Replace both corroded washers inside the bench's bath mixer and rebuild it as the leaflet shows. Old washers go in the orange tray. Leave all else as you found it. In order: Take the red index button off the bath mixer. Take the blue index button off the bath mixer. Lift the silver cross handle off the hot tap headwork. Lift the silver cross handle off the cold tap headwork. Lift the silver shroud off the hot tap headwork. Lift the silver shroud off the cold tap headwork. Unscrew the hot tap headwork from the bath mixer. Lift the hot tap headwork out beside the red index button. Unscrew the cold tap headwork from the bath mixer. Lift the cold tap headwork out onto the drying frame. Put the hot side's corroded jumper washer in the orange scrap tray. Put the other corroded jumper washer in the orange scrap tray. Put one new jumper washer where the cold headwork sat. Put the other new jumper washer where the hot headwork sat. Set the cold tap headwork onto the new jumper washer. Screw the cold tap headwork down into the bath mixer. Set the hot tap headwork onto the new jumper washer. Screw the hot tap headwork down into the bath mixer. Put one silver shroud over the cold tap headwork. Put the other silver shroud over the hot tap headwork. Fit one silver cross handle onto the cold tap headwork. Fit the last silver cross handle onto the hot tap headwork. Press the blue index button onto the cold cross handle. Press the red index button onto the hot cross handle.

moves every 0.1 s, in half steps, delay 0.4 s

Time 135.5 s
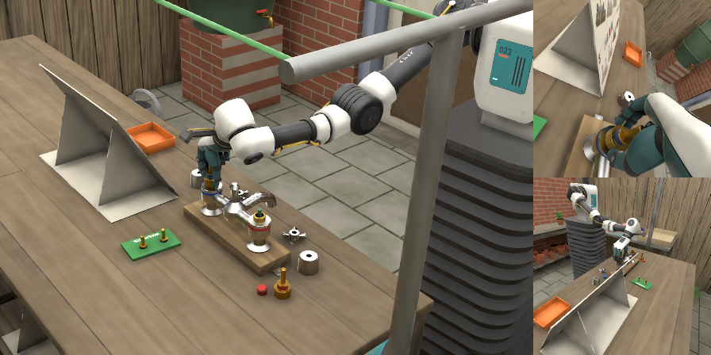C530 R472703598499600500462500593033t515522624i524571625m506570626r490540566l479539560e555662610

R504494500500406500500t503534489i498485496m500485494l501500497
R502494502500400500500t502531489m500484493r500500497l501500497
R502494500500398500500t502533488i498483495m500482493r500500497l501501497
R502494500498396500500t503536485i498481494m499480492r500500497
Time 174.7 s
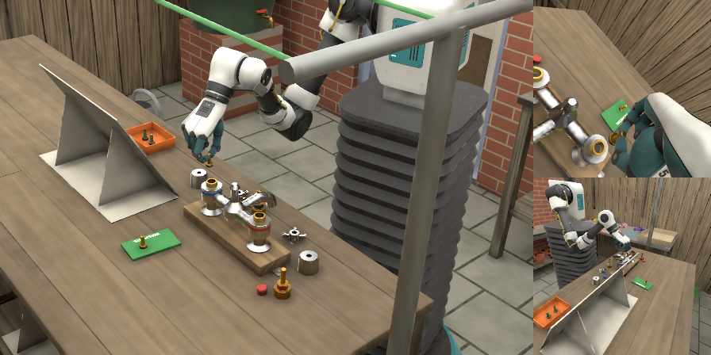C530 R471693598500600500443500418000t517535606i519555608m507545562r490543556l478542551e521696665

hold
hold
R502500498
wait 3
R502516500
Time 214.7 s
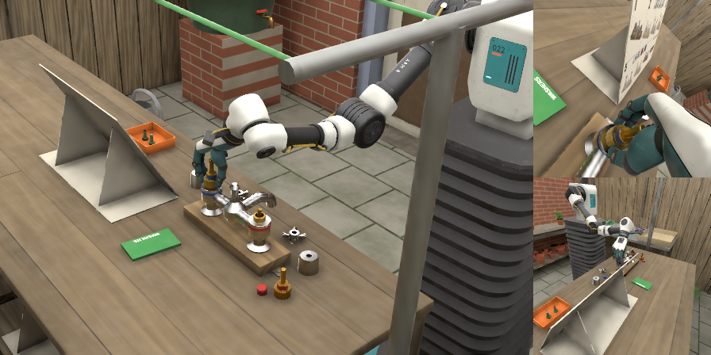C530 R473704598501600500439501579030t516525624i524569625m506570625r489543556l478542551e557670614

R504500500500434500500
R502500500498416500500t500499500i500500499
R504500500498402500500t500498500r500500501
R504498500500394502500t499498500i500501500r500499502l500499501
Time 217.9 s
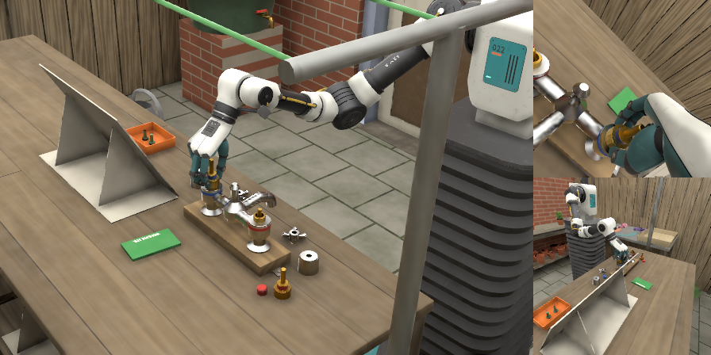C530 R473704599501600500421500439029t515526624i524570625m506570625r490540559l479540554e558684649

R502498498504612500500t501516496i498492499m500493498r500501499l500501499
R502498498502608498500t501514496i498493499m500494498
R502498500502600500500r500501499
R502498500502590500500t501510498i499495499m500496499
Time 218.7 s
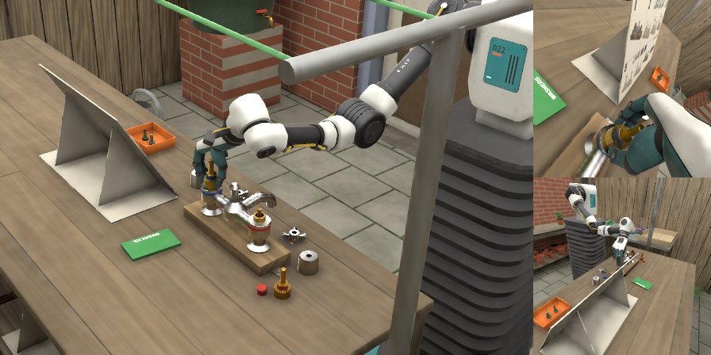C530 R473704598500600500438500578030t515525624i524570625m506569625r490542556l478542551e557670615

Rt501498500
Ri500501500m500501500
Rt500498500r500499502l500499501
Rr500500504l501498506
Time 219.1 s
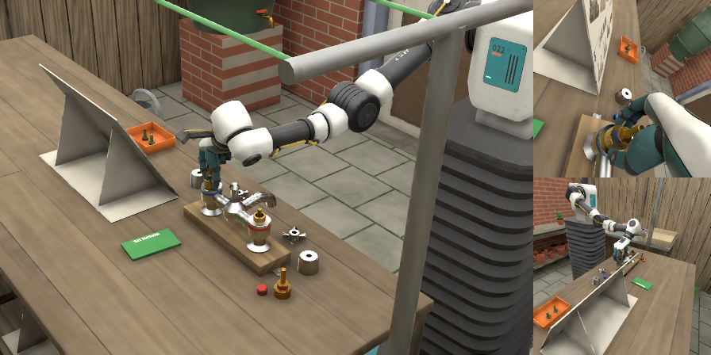C530 R473704598500600500466500594035t515522624i524572625m506572625r490541557l478542551e554661610

R502500498r500499503l500499504
Rm500501500r500500506l500499503
Rl500500502
R502498500
Rr500500502
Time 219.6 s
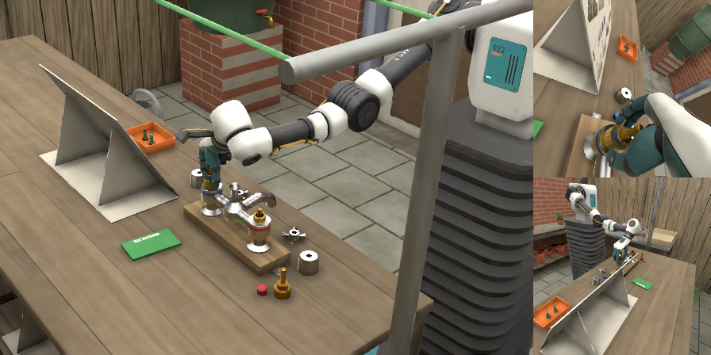C530 R473704599500600500466500594039t515520624i524574625m506574625r490541559l478540554e554661610

Rr500500502l500500502
R502498500500488500500
R502498500500470500500
R504500500500448500500l501499501
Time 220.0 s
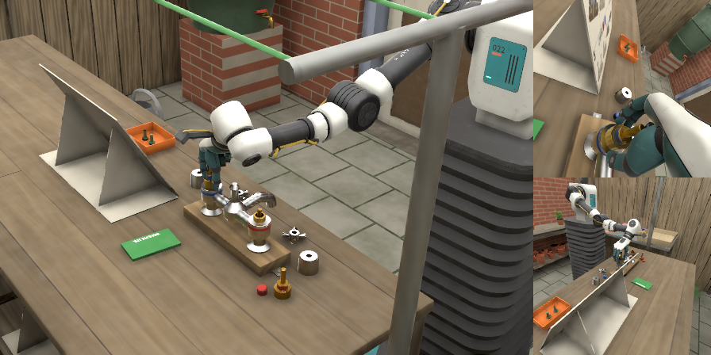C530 R473704598500600500466500594040t515519624i524574625m506575625r490540564l478540557e553661610

R504498500500428500500
R504500500500412500500
R502498500500400500500
R502498502500394500500
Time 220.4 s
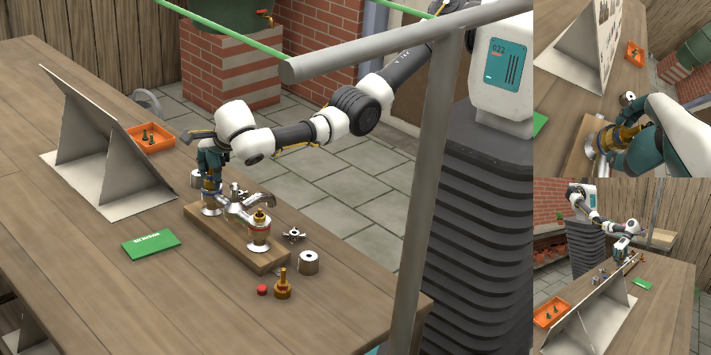C530 R472704598500600500448500585040t515519624i524574625m506575625r490540566l478539559e556669614

R502498500498390502500
R504498500498388500500
R504498500498388500500
R502496500498390500500
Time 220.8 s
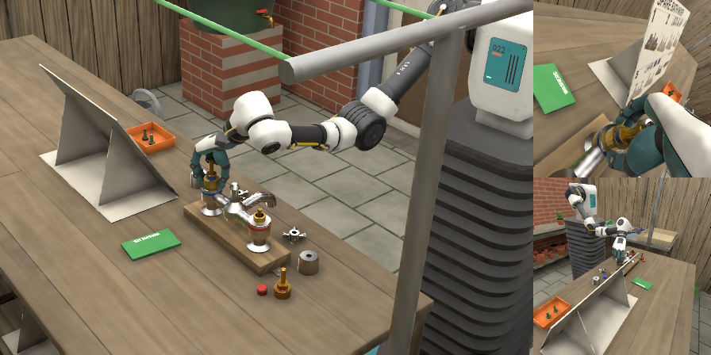C530 R473704599501600501405501532040t515519624i524574625m506575625r490540566l479539559e562683627

R500498498498388500500
R500498498498390500500
R500498500498394498500
R500496500498400498500
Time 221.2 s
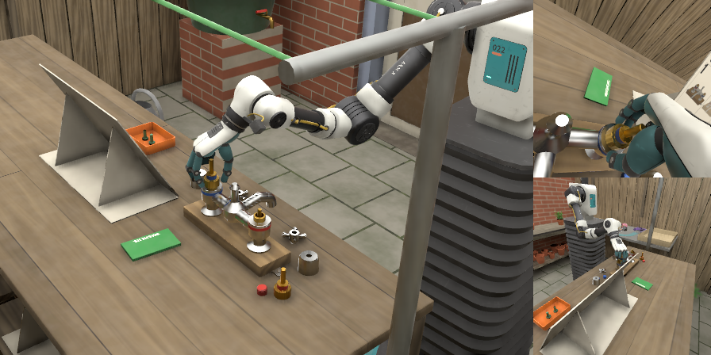C530 R473704599500600501416501446040t515519624i524574625m506575625r490540566l479539559e559685647

R502496500496410498500
R502498500498422498500
R500498500500428500500t500503500i500498500m500498500
R502496498498440500500t500505500i500495500m500495500
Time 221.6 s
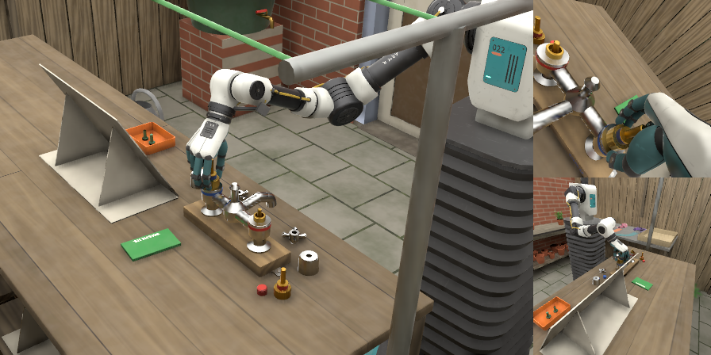C530 R473704599500600501467501405040t515519624i524574625m506575625r490540566l479539559e549675652

R502496498498452500500
R502498500500468500500t500505500i500495500m500495500
R504496498502498500500t500509498i499495499m500497499r500500499
R504498500502526500500t501523493i499489497m500491496r500500497l500501498
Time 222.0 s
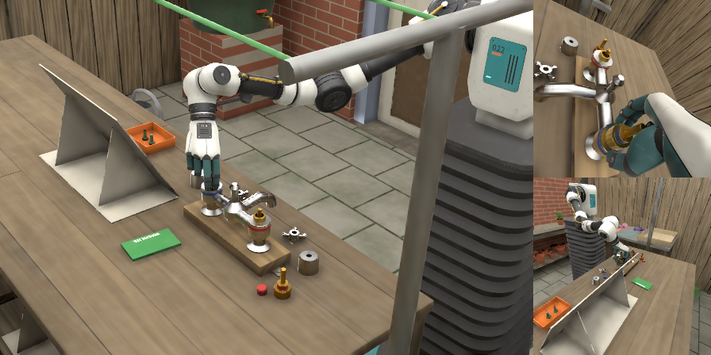C530 R472704599500600500518500402036t515521624i524572625m506573625r490540566l479539559e541661641

R504498502500546502500t503534487i498485495m500487494l501500497
R504498500500558502500t504529490m500487495r500500497
R504496498500566500500i498484496m499486496r499500497l501501498
R504496498500576500500t504527491i498485496m499487496l500500498
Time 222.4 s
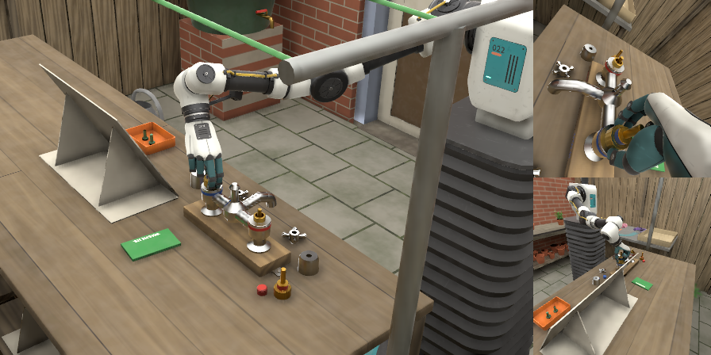C530 R472704599500600501523500403030t514524624i524569625m506569625r491540565l479539559e540658639

R504498498500590500500t504525492i498486496m499488496r500500497l500500498
R504498498500600500500t504520494i498489497m500491497l500500498
R504498498500606500500t504517496i499491498m500493498r500501497l500501498
R502498498500610500500t504515496i499492498m500494498l500501498
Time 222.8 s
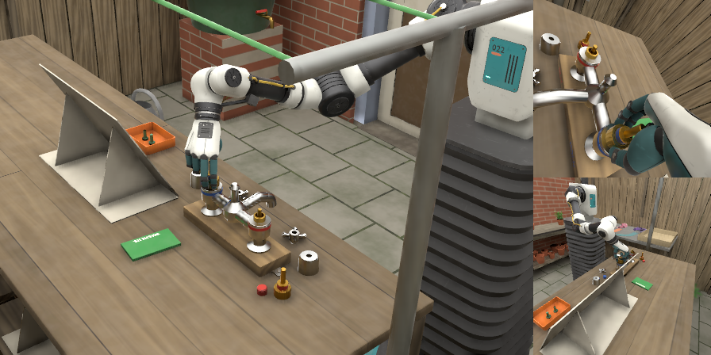C530 R472704599500600501469501405028t514525624i524569625m506569625r490540561l479539555e547673651

R502498498502612500500t504514497r500501497l500501498
R502498498502612500500t503514497i499492498r500501498
R502498498502612500500t503515496l500501499
R502498498502612500500t502517496i499491498r499501499l500501499
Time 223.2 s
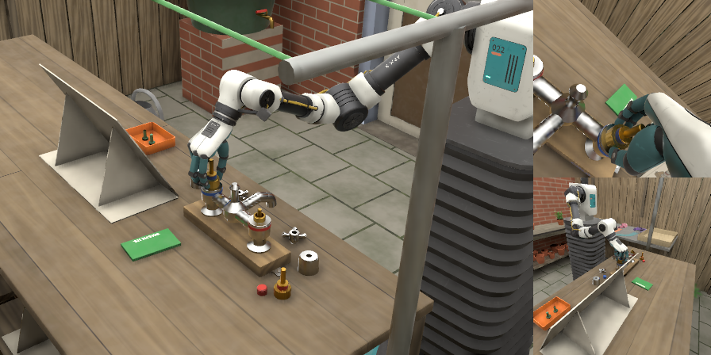C530 R473704599501600499417500444029t515525624i524569625m506569625r490541558l479540553e557684649

R502498498504612500500r499501499
R502498498504608498500t503519495i498490498m500493498
R502498498504604498500
R502498498502594500500t503515496i499493498m500494498
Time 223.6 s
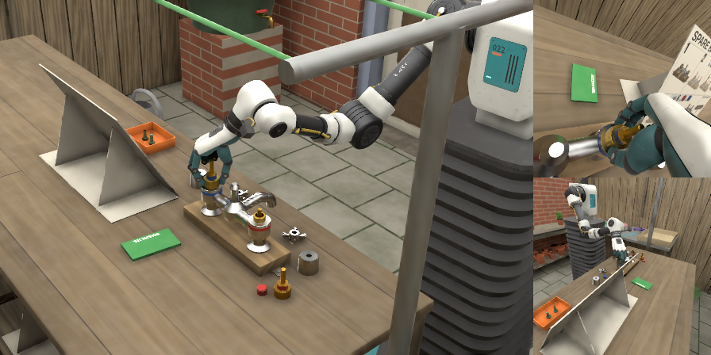C530 R473704599500600498402501521029t515524624i524569625m506568625r490542557l478541551e562685631

R502496498502578500500t501506499i500497499m500498499
R502496498502556498500t500499500i501501500m500501500
R502496498502516498500t500497500i500503500m500503500
R504496498502476498500t501496500i500505500m500505500
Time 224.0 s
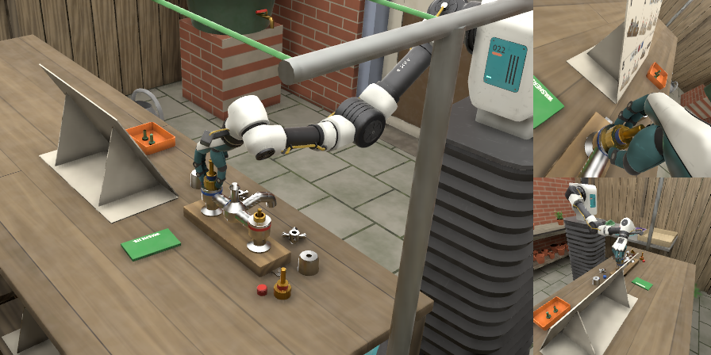C530 R473704599500600499442501581029t515524624i523569625m506568625r490542556l478542551e558672616

R504498500500442498500
R504498500500422500500i500502500m500502500r500499502l500499501
R504500500500410500500r501497503
R504500500500400500500r500498506l501498505
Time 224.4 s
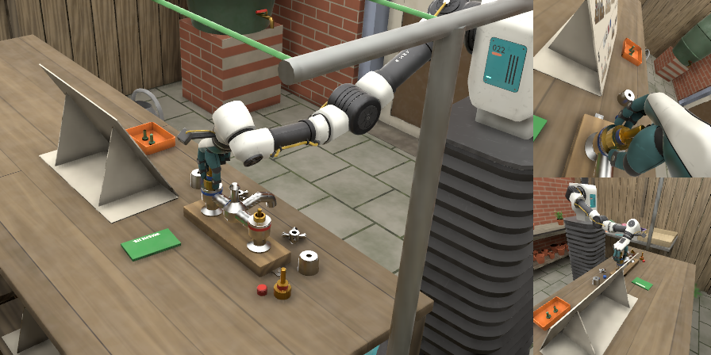C530 R472704598500600500450500587037t514520624i524573625m506573625r490542556l478542551e555666612

R502498500500392500500l501499504
R504498500498388500500m500501500r500500503
R504496500498388500500r500500502l501499503
R502496500498388500500r500500502
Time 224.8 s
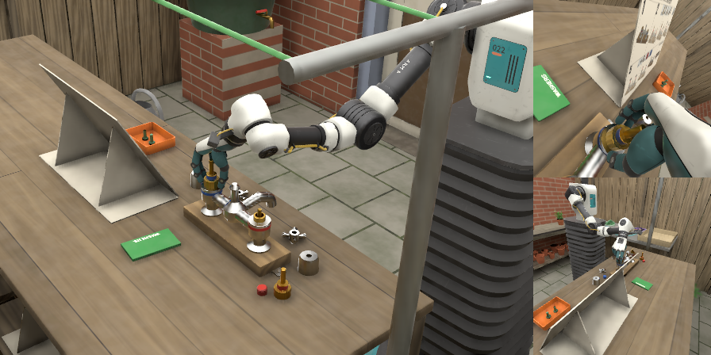C530 R473704598501600500411500546039t515519624i524574625m506574625r490540559l478540553e561681624

R502498498498388500500r500500502l501499503
R502498498498388500500r500500502l500500502
R502498500498390500500r500500502
R500496500498396498500
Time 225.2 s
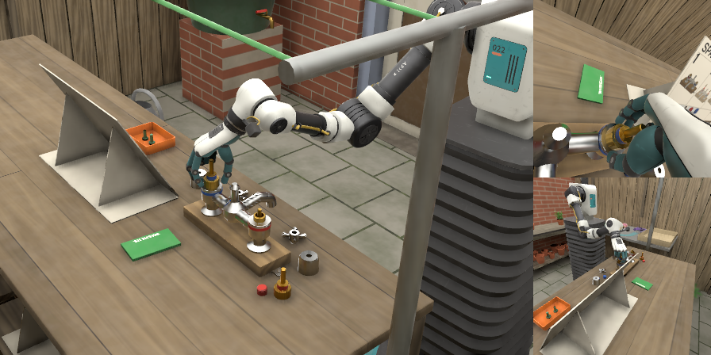C530 R473704599500600501405501468040t515519624i524574625m506575625r490540563l479539557e560686643

R500496500498402498500
R500496500496414498500
R502496500498422498500
R502496500500430500500t500508500i500493500m500494500
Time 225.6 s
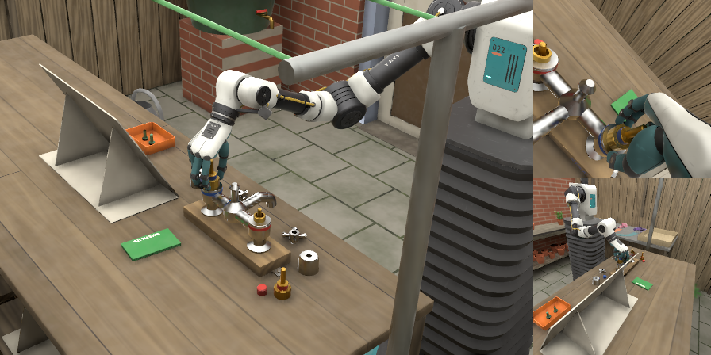C530 R473704599500600502456501410040t515519624i524574625m506575625r490540566l479539559e551677653

R502496498500442500500t501505499i500498500m500499500
R502498500500454500500t500502500i500498500m501499500
R504496500500470500500t500501500i500499500m501500500
Rt501515496i499491498m500492498r500500499l500501499
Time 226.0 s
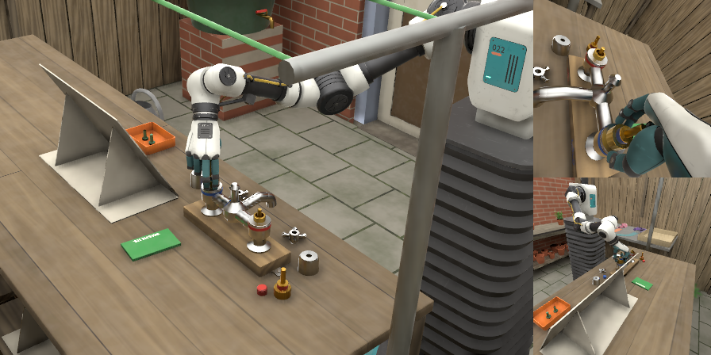C530 R473704599500600500518500402034t515522624i524571625m506572625r490540566l479539559e542664643

Rt502523494i498488498m499489497r500500497l501500497
Rt501520495i499491498m499492498
Rt501523493i498488497m500490497r500500497l501501497
R502498498500514500500t502526491i498487496m500488496r500500497l501501497
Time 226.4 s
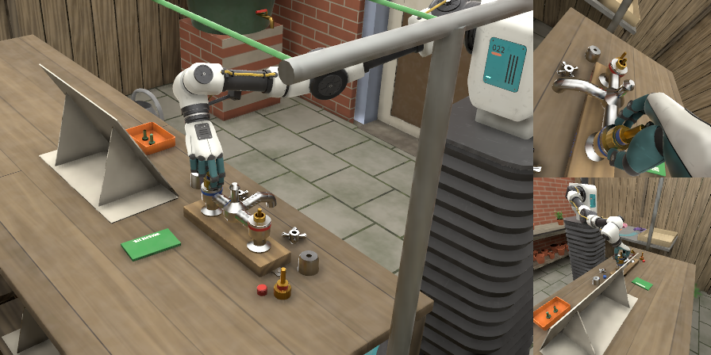C530 R473704599500600500535500406032t515524624i524570625m507571625r490540566l479539559e538651635

R502498498500530500500t502528491i498485496m500487496
R502498500500546502500t502531489i498484495m499486495r500500497l500500498
R502500500500560502500t503534487i498482495m499484494r500501497l500500498
R502498498500570500500t504537484i498481494m499482493
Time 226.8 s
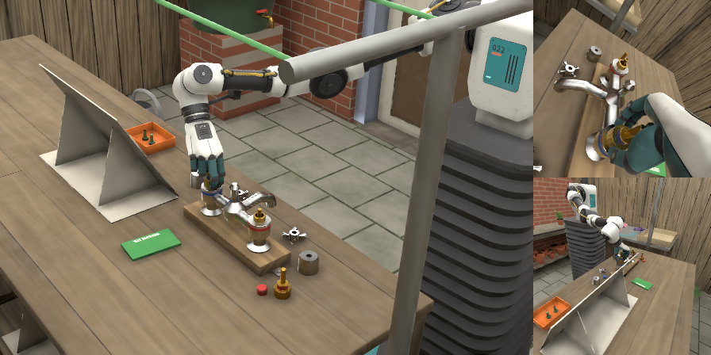C530 R473704599501600500531500405029t516525624i524568625m506570625r490540562l479540555e539654636

R502498498500580500500t504537484r500501498l500501498
R502500498500590500500r500501498
R502500498500598502500
R500500498500606500500
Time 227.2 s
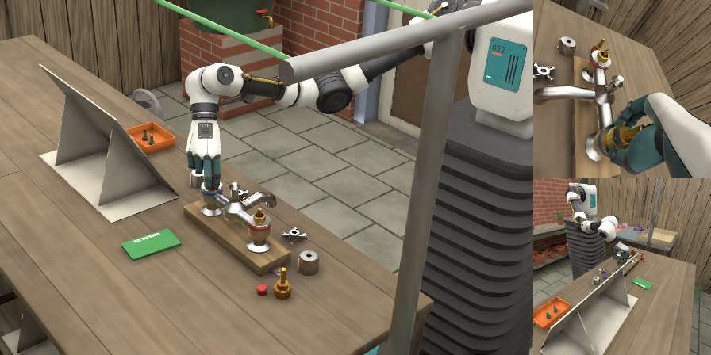C530 R473704599500600500492501400028t515526624i524568625m506569625r490540558l479540553e545670648

R500500498500610500500t504536485r499501499l500501499
R500500498502610500500
R500500500502604500500t504535485i497482494m500483493r499502499
R500500500502590500500t504534486m500484494
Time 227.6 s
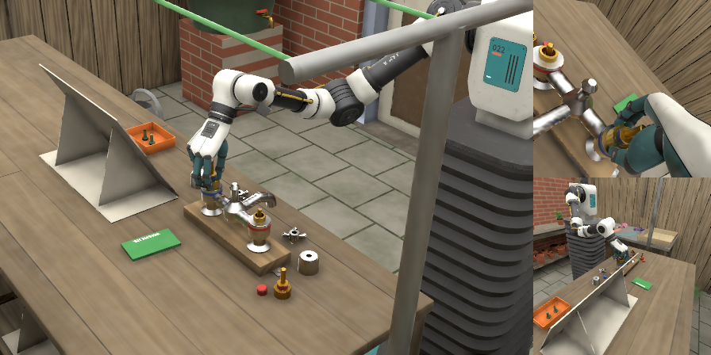C530 R473704598500600500430500428028t515526624i525568625m506569625r490541557l479541551e555682652

R500498502502574500500t506534487i497484495
R502498502502560500500
R502498504502552500500t511533487i497486495
R501498506502550498500t513532488
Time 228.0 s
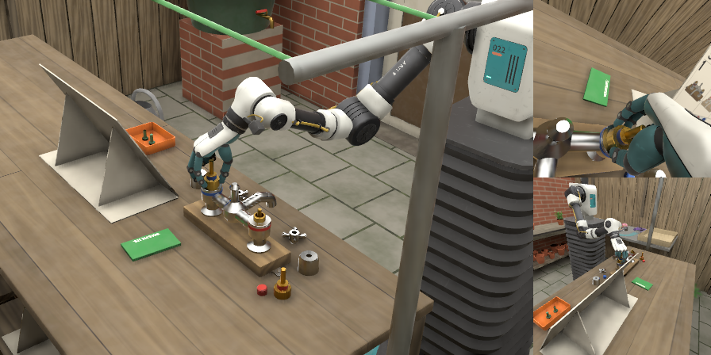C530 R473704598500600499400500492027t511526624i525566625m507570625r490543556l478542550e562686638

R503498506502550498500t515531489i497487496
R503498506502548498500
R503498506502548498500t516531489
R505498507502550498500t518530489i495487496
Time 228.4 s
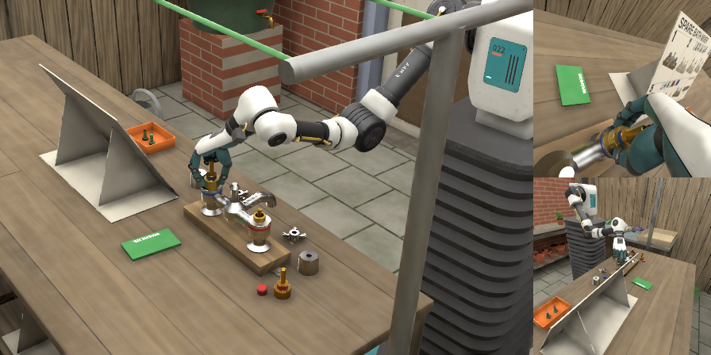C530 R472704597500600499405500531027t508526623i525565625m508571625r489543556l478542550e562684628

R505498507502552498500t520530490m498484494
R507498507502552498500t522529490
R506498503500544500500t522529490m498487495
Ri496484495m499490496
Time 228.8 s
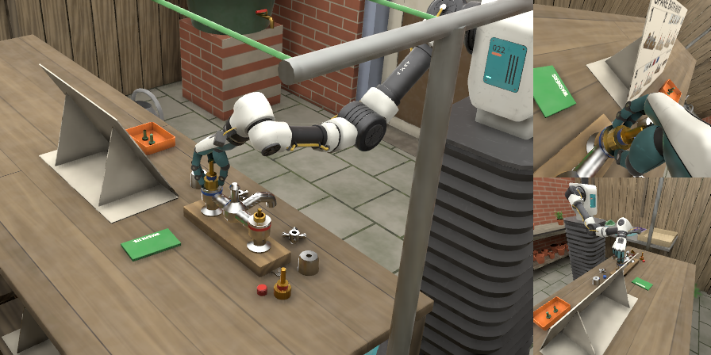C530 R472704598499600499420500560026t505527623i526565625m508571625r489543556l478542550e561679621

R498498496500508500500t520528490m500494498
Rt519527490m500496499
hold
Rt512516496i498490497m500498499
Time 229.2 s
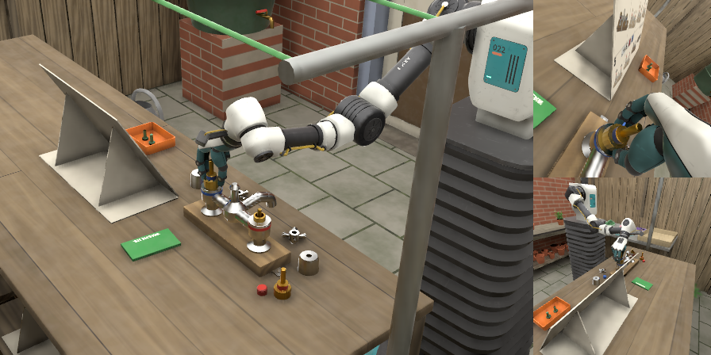C530 R474704600500600500439500579024t509527623i524568625m505563623r489543556l478542550e559673617

Rt502503500i500498500m500499500
Rt500498500i500502500m500501500
Rt501496500i500504500m500503500
Rt503491500i500508500m500509500r500499501l500499501
Rt507492501m501512501r500499502l501497503
Rt507494501i500503500m501511502r500498506l500499504
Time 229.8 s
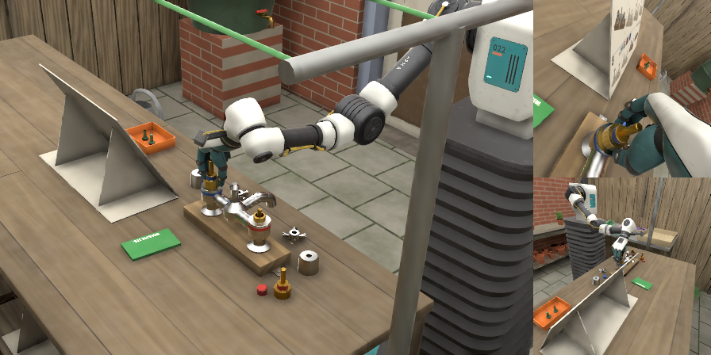C530 R473704599500600501440499580026t508526624i524569626m505564623r489543556l478542550e558673616

Rt504499501i500499500m501503502r500499504l500499503
R504498498500496500500t502501500r501497504l501499506
R502498498500488500500r500499505l501499504
R500500498500480500500l501500504
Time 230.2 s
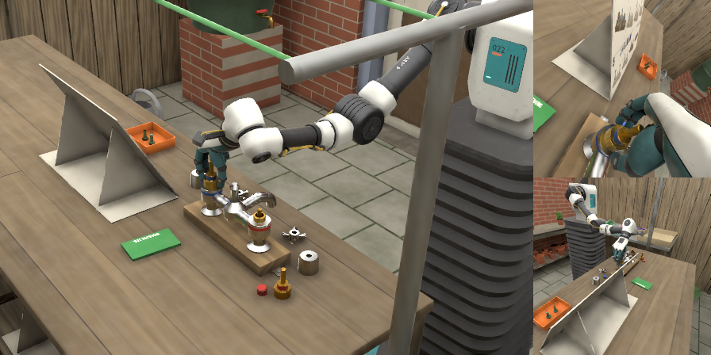C530 R473704599500600500440500580043t512518624i524576626m506574624r490542557l478540552e558672616

R500498498500478500500t500501500r500501503l500500502
R502498498500468500500
R502498500500442500500r500500501
R502500500500422500500
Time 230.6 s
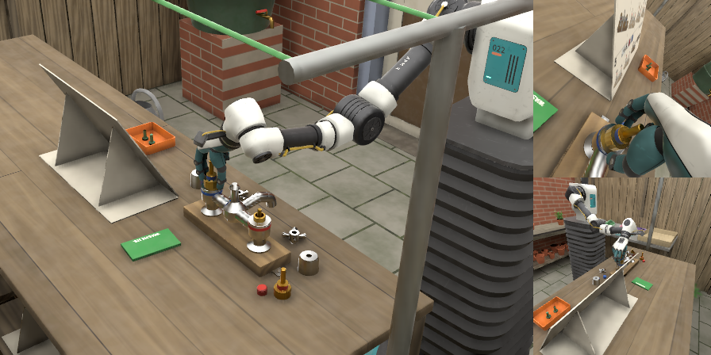C530 R473704598500600500434500575042t515518624i524575626m506575626r490540564l479539558e559674617

R502498502500412500500
R504498500498412500500
R504496500498412500500
R504498500498418500500
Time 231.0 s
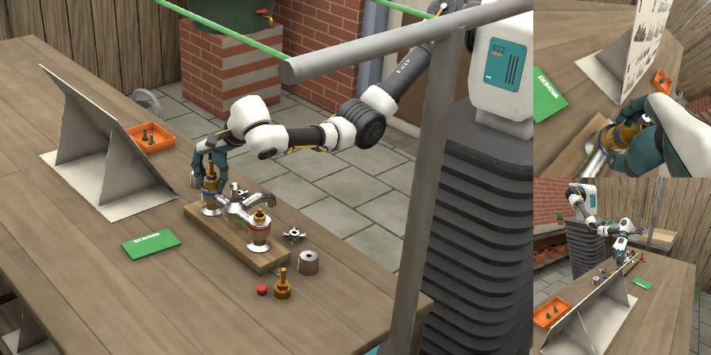C530 R472704598500600500414500552041t515518624i524575626m506575626r490540566l478539560e562681624

R502498500500434500500
R502498498500454500500
R502498498498476500500
hold
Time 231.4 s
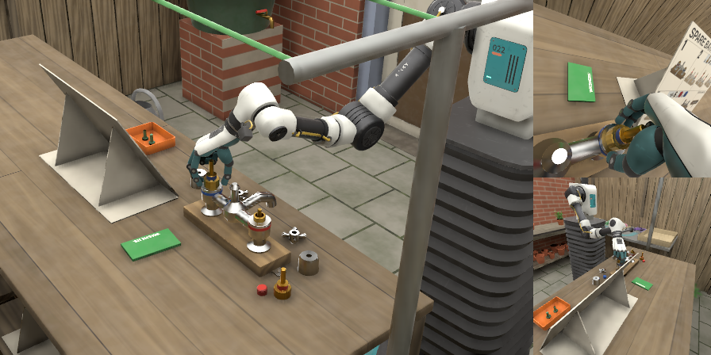C530 R473704599500600500400500491041t515519624i524575626m506575626r490540566l478539560e561686639

hold
Rt500509500i500489500m500490500
Rt500512500i500487500m500487500
Rt500512500i499491500
